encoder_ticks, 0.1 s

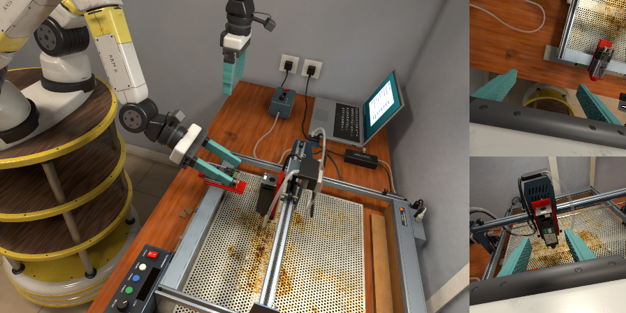R joints -34 45 -35 122 1 -47 16, 753 -114 972, 93 0 -37, 0 -100 0, 62. L joints -6 33 -2 75 -9 73 7, 670 144 1076, 0 0 -100, 0 -100 0, 110. Camera 877 -665 1500, -16 74 -65, 95 29 9
1667,2554,1647,3434,2056,1514,2228,62,1980,2421,2028,2902,1950,2879,2128,110

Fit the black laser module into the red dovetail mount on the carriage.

done
